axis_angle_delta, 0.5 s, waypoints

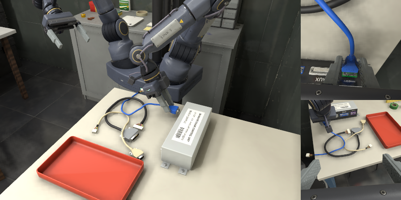R 430 -70 1143, 13 81 -56, 99 -8 11, 110. L 340 298 943, -10 51 -86, -98 -18 1, 29. Camera 970 656 1487, -67 -47 -58, -57 82 0

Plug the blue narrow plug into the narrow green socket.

right position: 0.0 0.0 0.0; rotation: 0.06 -1.00 0.04 0.1
left position: -0.2 0.6 -0.1; rotation: -0.76 -0.57 -0.31 1.0; gripper: 0.0
